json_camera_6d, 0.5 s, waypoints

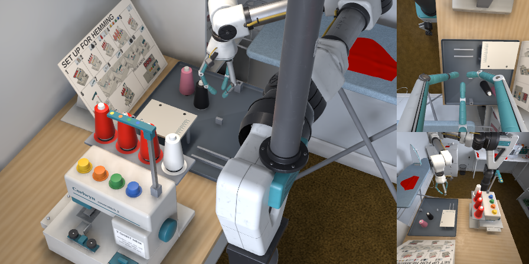R 66 -122 1804, 0 69 73, -55 -61 58, 23, tips 0 -18 199, 15 8 199, -16 9 199. Base. Camera 2243, 0 -69 -72
{"arm": {"position": [0.066, -0.122, 1.804], "rotation": [-0.837, 0.398, -0.375, -0.547, -0.608, 0.576], "gripper": 0.023, "thumb": [0.000, -0.018, 0.199], "index": [0.015, 0.008, 0.199], "middle": [-0.016, 0.009, 0.199]}, "base": [0.000, 0.000, 0.000]}

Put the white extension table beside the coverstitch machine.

{"arm": {"position": [-0.037, -0.110, 1.852], "rotation": [-1.000, 0.018, -0.010, -0.020, -0.728, 0.685], "gripper": 0.059, "thumb": [0.000, -0.036, 0.199], "index": [0.031, 0.018, 0.199], "middle": [-0.031, 0.018, 0.199]}, "base": [0.000, 0.000, 0.000]}
